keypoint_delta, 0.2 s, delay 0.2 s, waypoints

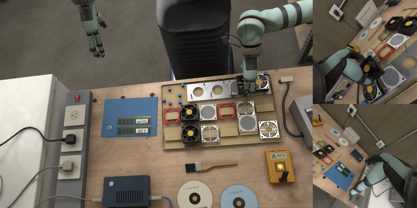R -291 655 497, 0 100 0, -3 0 -100, 81, tips 13 -10 103, 18 89 104, 3 90 105. L 124 922 449, 0 100 -2, -2 2 100, 54, tips 13 -6 105, 18 -72 105, 4 -73 105. Camera 1900, -18 90 39, 98 20 0

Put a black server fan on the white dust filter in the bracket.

R500500500500501499500501499 L477513523500499487501499516t500478497i500514499m500508499
